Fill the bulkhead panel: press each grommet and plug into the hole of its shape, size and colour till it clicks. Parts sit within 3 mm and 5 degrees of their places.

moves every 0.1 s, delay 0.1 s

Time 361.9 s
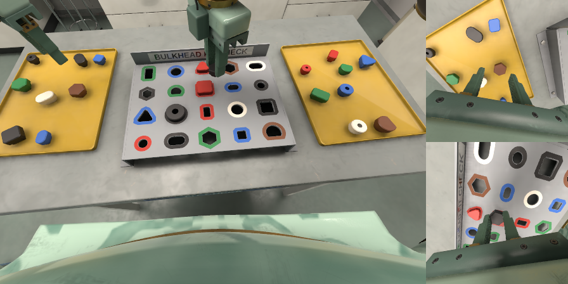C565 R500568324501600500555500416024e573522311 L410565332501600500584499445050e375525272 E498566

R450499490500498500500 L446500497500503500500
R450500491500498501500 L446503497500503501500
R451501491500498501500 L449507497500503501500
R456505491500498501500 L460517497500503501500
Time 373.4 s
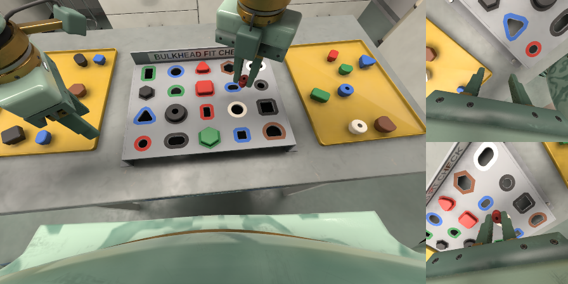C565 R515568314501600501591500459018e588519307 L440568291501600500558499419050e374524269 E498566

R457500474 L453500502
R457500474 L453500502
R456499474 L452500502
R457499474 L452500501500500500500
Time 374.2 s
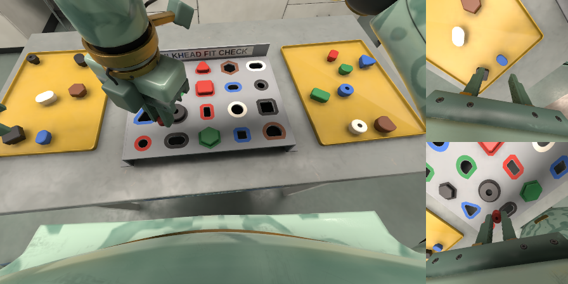C565 R476568291501600500591499459018e547519310 L399569293501600500558499419050e363531234 E498566

R473510484 L471520501
R485512491 L485518501
R495510497 L495513500
hold
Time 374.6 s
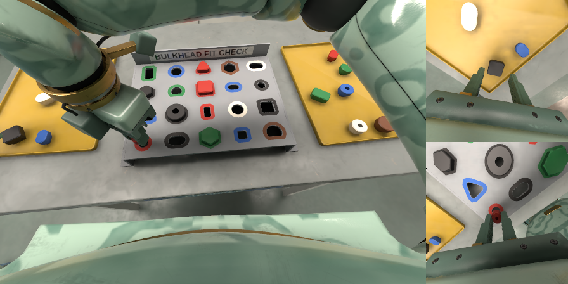C565 R466573285500600500591500460018e535522307 L388577293501600499558499419050e363532227 E498566

R500500499
R500499499
hold
R500501500 L500502501
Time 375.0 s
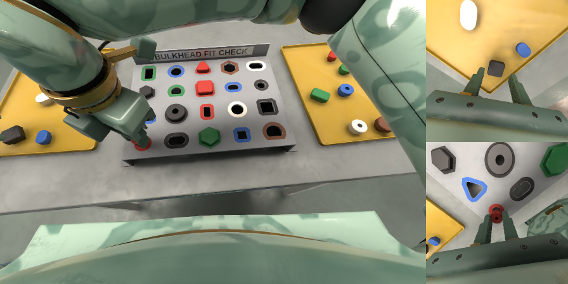C565 R466573285500600500591500460022e534523307 L388577293500600499558499419050e362532226 E498566

R500503500 L500506501500501500500
R500505500 L500511500
R500507500 L500514500
R500509499 L500513500
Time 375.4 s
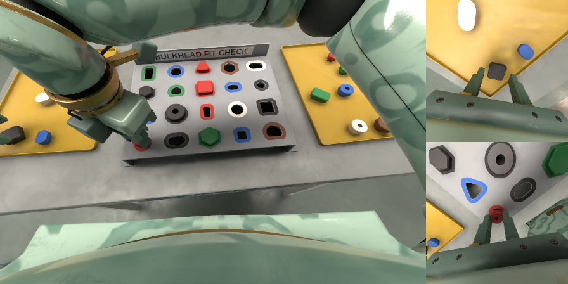C565 R466575285500600500591500460024e534524307 L388581294500600499558499418050e362533226 E498566

R500510499 L500510500
R500511499 L500506499
R500511499 L500502499
L500500500500500500460
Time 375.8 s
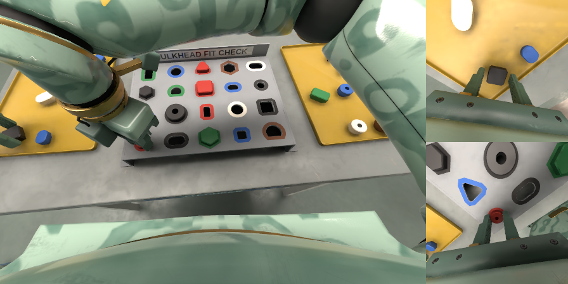C565 R466578286500600501591500459024e534526308 L388585294500600499558499418050e362533226 E498566

R500506499 L499501500500500500460
R500501499 L499501500501500500460
R500498499 L499501500500500500490
R500496499 L500501500500500500490
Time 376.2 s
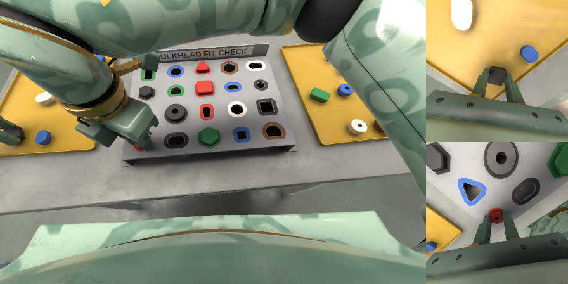C565 R466578286500600501591500460024e534526307 L388585294500600500558500418032e362533226 E498566

L500501500500500501490
L500501500500500500490
hold
hold
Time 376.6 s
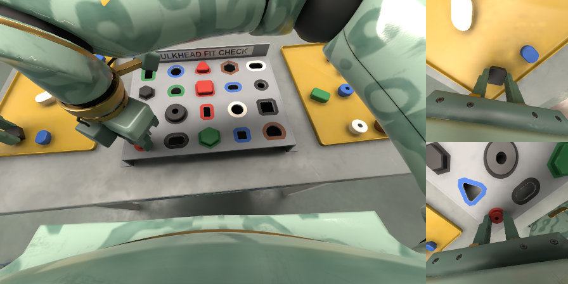C565 R466578285500600500591500460024e534526307 L388585294500600499558499418031e362533226 E498566

hold
hold
R500496499500500500511
hold
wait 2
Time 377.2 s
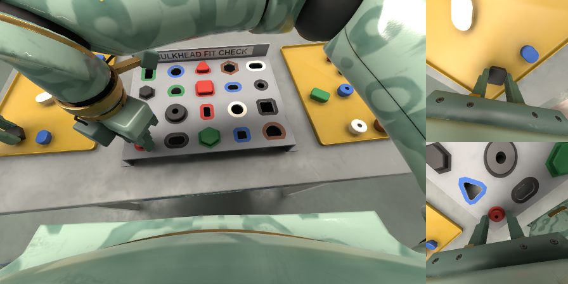C565 R466577285500600501591500460035e534525308 L388585294500600500558500418031e362533226 E498566

R501496500 L500495500
R501488500 L501484500
R508483503500499500500 L506471500501501500500
R522482509 L514462501500502500500
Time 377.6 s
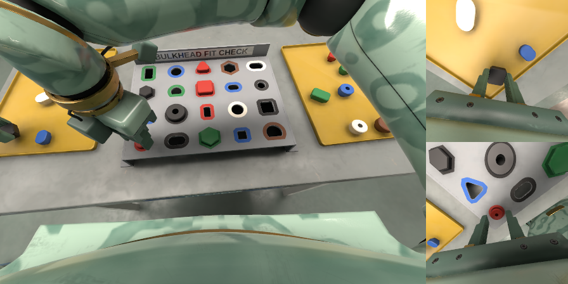C565 R466574286500600500592500460035e534524307 L388580294500600500558500418031e363533226 E498566

R536487516500499500500e535495509 L525464502499503501500
R544494520500498499500e545500510 L537475504500504501500
R547498522500498499517 L545486504500504500500
R549499522500498500500 L548494504500505499500
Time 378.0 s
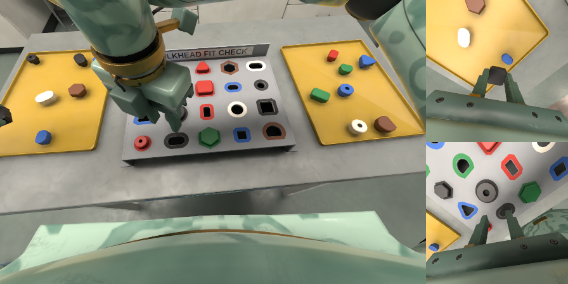C565 R482569293500600500592500462038e549521311 L401567295499600500554501416031e363531234 E498566

R549500522500498500500 L549499504500505499500e508493539
R548500522500498499500 L549500504500504500500e511490541
R549500522500498499500 L549499505500504500500
R549500521500498499500 L549499504500505499500
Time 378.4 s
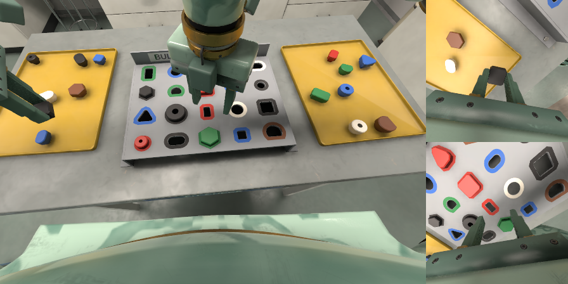C565 R504569303500600500594500465052e572521311 L423567297499600500548501412031e366528252 E498566

R549500522500498499500 L549500504500505499500
R548500522501498499500 L548500505500505499500
R549500522501498499500 L549500505500504499500
R549499522 L549499504500504500500
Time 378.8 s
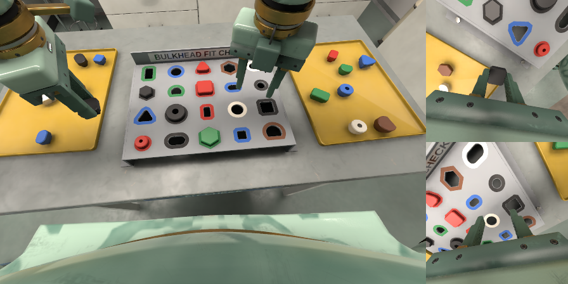C565 R525570313500600500595500468052e594520304 L444567300499600500541500409031e376525272 E498566

R548499522500498500500 L549499505500505500500
R548500521 L549500505500505499500
R548500521501498499500 L548500505501504499500
R548499522501498499500 L548499505501504499500e544498528
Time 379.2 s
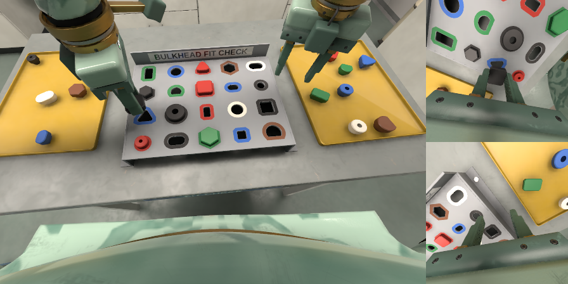C565 R547570322499600500595500470052e611520294 L466567302499600500534500406031e393521290 E498566

R548499522500498499500 L549499505500505499500e545500525
R548500522500498499500 L549500505500505499500e546501521
R548499521501498499500 L548500505501504499500e547501517
R548499521 L548499505501504499500
